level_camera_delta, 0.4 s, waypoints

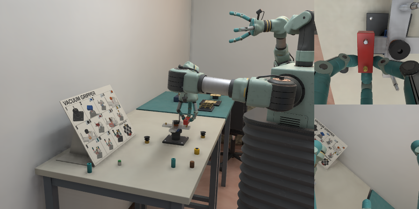R 388 -22 1558, -100 7 6, 5 -12 99, 142, tips 0 -82 147, 71 41 147, -71 41 147. L 157 419 1424, 0 100 0, -98 0 -20, 17, tips 0 18 146, 18 -11 146, -10 -5 145. Base. Camera 538, 0 24 97, 100 -1 0

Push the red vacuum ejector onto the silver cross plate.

R500500500500500500500 L501506500500500500485t500494498i492506496m506503497 B500500500
